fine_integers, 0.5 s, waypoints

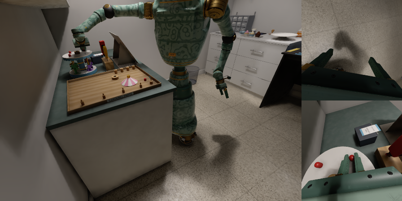R 425 -694 984, -39 -65 -65, -86 51 1, 16. L -123 392 543, 8 46 -89, 84 45 31, 110. Base. Camera 1104 468 1233, -67 -49 -55, -56 83 -6
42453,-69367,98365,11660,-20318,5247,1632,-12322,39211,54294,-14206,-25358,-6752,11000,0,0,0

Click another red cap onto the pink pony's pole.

42502,-69354,98463,11651,-20314,5270,3433,-12340,39208,54287,-14207,-25362,-6749,11000,4,-3,-5
